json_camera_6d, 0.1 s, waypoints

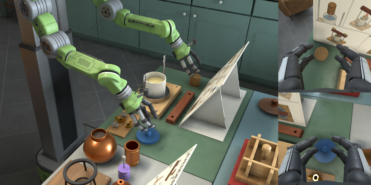R 45 118 1242, 62 72 31, -23 55 -80, 38, tips 18 -27 146, 18 27 146, -18 27 147, -18 -27 147. L 280 -120 1560, 61 73 31, -24 54 -81, 61, tips 19 39 147, 18 -39 147, -18 -38 147, -18 39 147. Base. Camera 1676, 1 -83 -56
{"right": {"position": [0.045, 0.118, 1.242], "rotation": [0.748, -0.425, -0.509, -0.235, 0.548, -0.803], "gripper": 0.038, "thumb": [0.018, -0.027, 0.146], "index": [0.018, 0.027, 0.146], "middle": [-0.018, 0.027, 0.147], "ring": [-0.018, -0.027, 0.147]}, "left": {"position": [0.280, -0.120, 1.560], "rotation": [0.754, -0.425, -0.501, -0.235, 0.538, -0.810], "gripper": 0.061, "thumb": [0.019, 0.039, 0.147], "index": [0.018, -0.039, 0.147], "middle": [-0.018, -0.038, 0.147], "ring": [-0.018, 0.039, 0.147]}, "base": [0.000, 0.000, 0.000]}

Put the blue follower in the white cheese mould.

{"right": {"position": [0.045, 0.118, 1.242], "rotation": [0.748, -0.424, -0.511, -0.239, 0.547, -0.802], "gripper": 0.038, "thumb": [0.018, -0.027, 0.147], "index": [0.018, 0.027, 0.147], "middle": [-0.018, 0.027, 0.147], "ring": [-0.018, -0.027, 0.147]}, "left": {"position": [0.283, -0.120, 1.575], "rotation": [0.750, -0.429, -0.504, -0.234, 0.540, -0.809], "gripper": 0.061, "thumb": [0.019, 0.039, 0.147], "index": [0.018, -0.039, 0.147], "middle": [-0.018, -0.038, 0.147], "ring": [-0.018, 0.039, 0.147]}, "base": [0.000, 0.000, 0.000]}
